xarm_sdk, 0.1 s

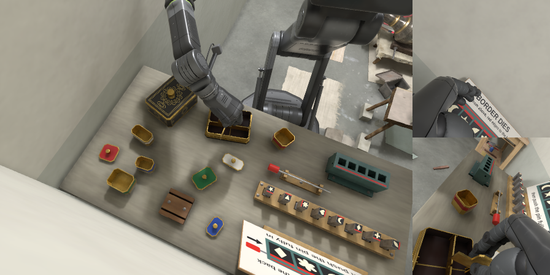R 360 -318 899, -3 8 -100, 36 93 6, 0, tips 15 39 124, 24 52 125, 6 54 125, -10 42 56, -22 42 51. L 502 243 1104, 27 -96 1, -96 -27 -4, 96, tips 15 12 123, 21 -106 124, 4 -106 125, -13 -107 122, -28 -104 102. Base. Camera 735 -352 1580, -40 -3 -91, -14 99 3
right.set_servo_cartesian([360.4, -317.7, 899.3, 176.4, -3.1, 159.0])
right.set_gripper_position(0)
right.move_thumb(15.1, 39.1, 123.9)
right.move_index(24.4, 51.6, 125.4)
right.move_middle(6.5, 53.7, 124.6)
right.move_ring(-10.0, 42.4, 55.9)
right.move_little(-22.0, 41.7, 50.7)
left.set_servo_cartesian([502.5, 243.2, 1104.5, -71.5, -87.4, 177.2])
left.set_gripper_position(850)
left.move_thumb(15.0, 12.0, 123.1)
left.move_index(21.1, -105.6, 124.2)
left.move_middle(4.0, -106.2, 125.3)
left.move_ring(-12.6, -106.9, 121.5)
left.move_little(-28.1, -104.4, 102.2)
base.move(0.0, 0.0, 0.0)

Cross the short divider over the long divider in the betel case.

right.set_servo_cartesian([335.9, -308.6, 893.5, 176.3, -3.6, 167.2])
right.move_thumb(16.9, 49.4, 120.4)
right.move_index(22.0, 45.6, 122.6)
right.move_middle(6.1, 49.6, 122.6)
right.move_ring(-10.4, 41.9, 56.5)
right.move_little(-21.5, 41.8, 51.0)
left.set_servo_cartesian([502.3, 243.2, 1104.6, -70.8, -87.4, 176.5])
